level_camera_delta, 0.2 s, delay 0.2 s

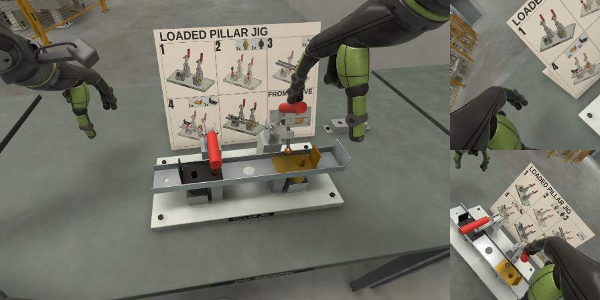R 136 185 246, 6 99 -14, -39 15 91, 96, tips 15 -13 123, 23 104 125, 7 106 125, -10 40 66, -21 39 60. L -261 285 358, -1 100 -1, -2 -1 -100, 77, tips 15 -1 124, 24 -93 125, 6 -93 126, -10 -40 66, -21 -39 60. Base. Head 11 47. Camera 447, 0 73 68, 100 0 0

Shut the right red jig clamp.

R505524467499500500500t500500500i500500500m500499500r500500500l500500500 L500500500500500500501t500500500i500499500m500500500r500500500l500500500 B500500500
